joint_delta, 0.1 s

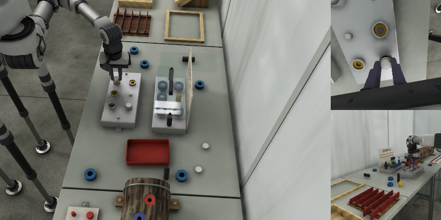R joints -111 93 89 142 87 89 40, 469 197 77, -1 0 -100, -94 -34 1, 23. Torso joints 630. Base. Camera 926 -575 968, -18 60 -78, 94 33 4

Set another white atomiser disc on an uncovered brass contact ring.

R500497511500511495500496 B500500500
